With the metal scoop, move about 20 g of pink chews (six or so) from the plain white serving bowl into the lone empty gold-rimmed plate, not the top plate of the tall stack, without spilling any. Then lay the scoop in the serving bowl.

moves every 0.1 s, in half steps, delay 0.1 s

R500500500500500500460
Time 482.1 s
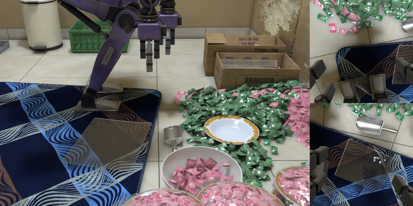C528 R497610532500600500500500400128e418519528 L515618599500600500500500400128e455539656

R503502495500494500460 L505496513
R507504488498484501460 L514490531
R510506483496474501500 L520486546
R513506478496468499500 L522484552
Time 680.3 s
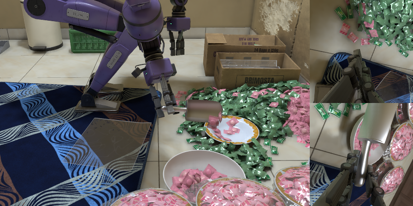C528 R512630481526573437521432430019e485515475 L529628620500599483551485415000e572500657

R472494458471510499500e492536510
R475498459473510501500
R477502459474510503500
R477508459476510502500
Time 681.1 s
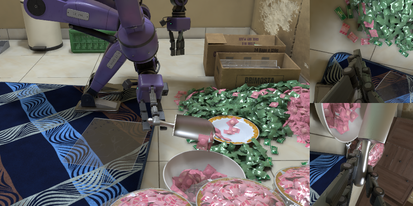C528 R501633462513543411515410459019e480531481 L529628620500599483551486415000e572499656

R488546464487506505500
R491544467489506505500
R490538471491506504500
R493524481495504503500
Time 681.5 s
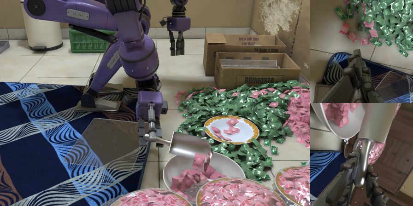C528 R498642454506533406517407468019e479543487 L529628620500599483551486415000e572499656

R498510494
R500502500
Re508498498
hold
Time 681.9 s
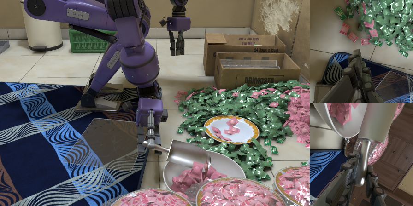C528 R498646451504531405519406470019e479546490 L529628620500599483551486415000e572499656

hold
hold
hold
hold
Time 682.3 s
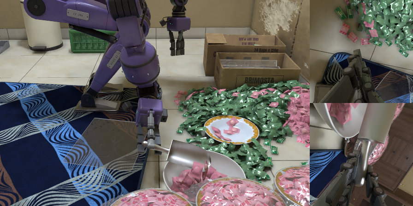C528 R498646451504531405519406470019e480546490 L529628620500599483551486415000e572499656

hold
hold
hold
hold
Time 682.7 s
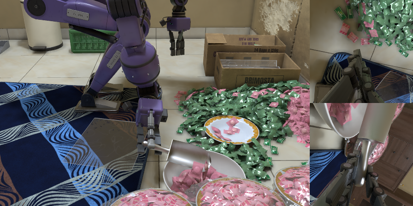C528 R498646451504531405519406470019e480546490 L529628620500599483551486415000e572499656

hold
hold
hold
hold
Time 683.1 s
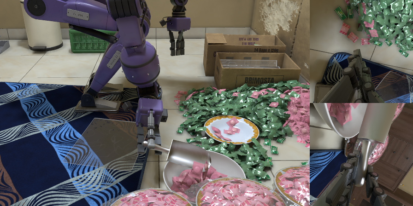C528 R498646451504531405519406470019e480546490 L529628620500599483551486415000e572499656

hold
hold
hold
hold
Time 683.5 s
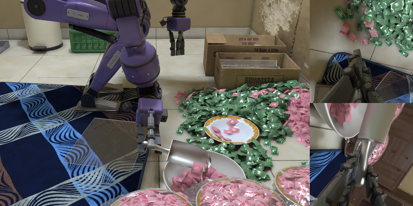C528 R498646451504531405519406470019e480546490 L529628620500599483551486415000e572499656

hold
hold
hold
hold
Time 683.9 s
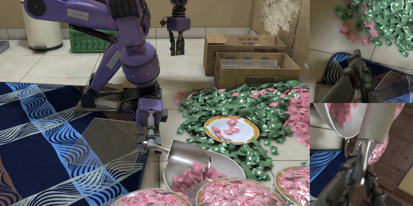C528 R498646451504531405519406470019e480546490 L529628620500599483551486415000e572499656

R500502500 L497502513502490499500
R500508500 L494504526502480499500
R500514500499500498500 L493506535502474499500e494526557
R500520500 L492506539502468499500
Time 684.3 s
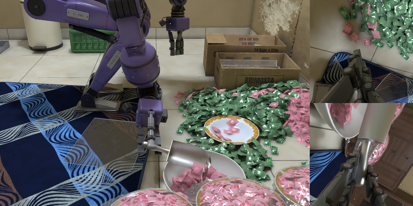C528 R498647451504531405518406470019e480547490 L529628622501599484557486419000e572501660

R500524500499500498500 L488508542502466499500
R500526500499500498500 L488508542502466499500
R500524500499500496500 L491506544504466499500
R501524502 L489506544504466499500
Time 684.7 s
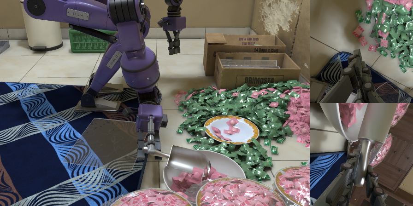C528 R498652451504530405518406471019e480551494 L526630631505599487575487435000e570507674

R501520502 L489508544502466499500
R500516500 L491508544502466499500
R498514501 L488506542502466499500e476520560
R500510500 L488506542502468499500e467524571
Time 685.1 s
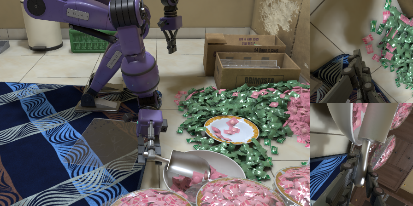C528 R498656451504530405516406471019e480556498 L524631641508599491589488456000e566512686

R500508500 L489508544502468501500e459524579
R500508500 L489508544502466501500e453522582
R500508500 L489508544502466501500e450520577
R501508502 L489506544502466499500e455514564
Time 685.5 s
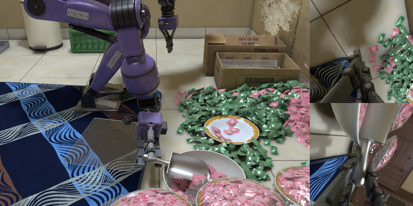C528 R498658451505530405516406471019e480557500 L521633650510599495597490480000e557517702

R500508500 L490506542502466499500e454510562
R500508500 L490506542502466501500e448510561
R501506502502500501500 L489508544502468501500
R501506502 L490508540502470501500
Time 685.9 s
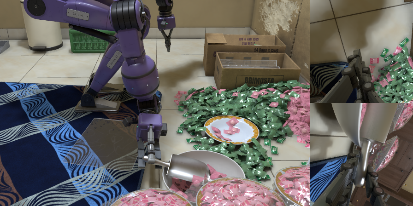C528 R498660451505529405515405472019e480559501 L519634660510600499599491506000e547519716

L492506531500474500500
R499506502 L494504524500480500500
L497500513
hold
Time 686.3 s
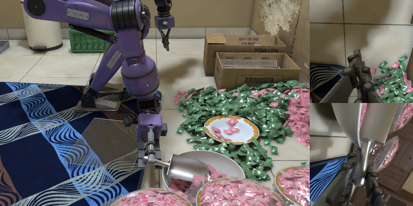C528 R498660451505530405515405471019e480559501 L517636667509600502596491525000e541519723

hold
hold
hold
hold
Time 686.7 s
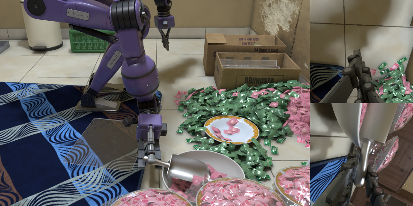C528 R498660451505530405515405471019e480559501 L517635668509600502596491526000e540519723

hold
hold
hold
hold
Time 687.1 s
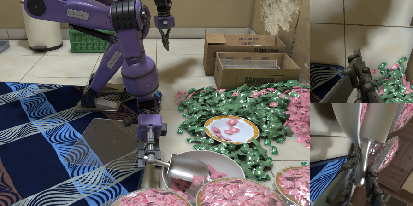C528 R498660451505530405515405471019e480559501 L517635668509600502596491526000e541519723

hold
hold
hold
hold
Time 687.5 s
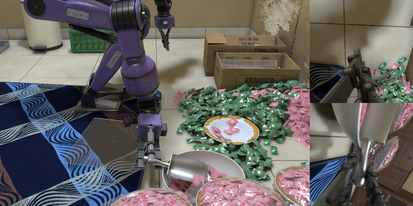C528 R498660451505530405515405471019e480559501 L517635668509600502596491526000e541519723

hold
hold
hold
hold
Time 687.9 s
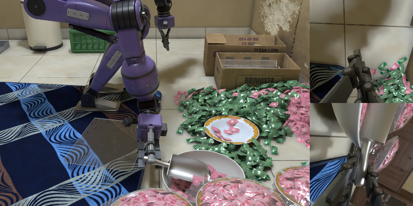C528 R498660451505530405515405471019e480559501 L517635668509600502596491526000e541519723

hold
hold
hold
hold
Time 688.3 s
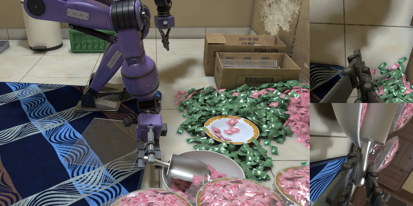C528 R498660451505530405515405471019e480559501 L517635668509600502596491526000e541519723

hold
hold
R500500500500500500500
hold
